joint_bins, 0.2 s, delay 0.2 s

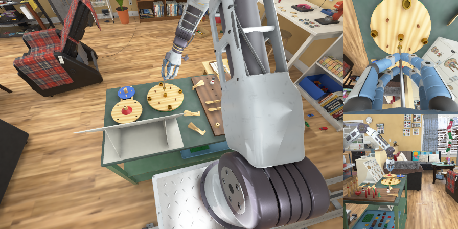R joints 3 52 84 28 55 143, 850 62 181, -10 39 -91, -97 -26 0, 0, tips 18 -7 146, 18 6 146, -18 11 147, -18 -9 147. Torso joints 504. Base. Camera 230 174 703, 55 -13 -82, -22 -98 0

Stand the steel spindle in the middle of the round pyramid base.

128 128 128 128 128 128 0 128 128 128 128 128 128 128 128 128 128 128 128 128 128 128 128
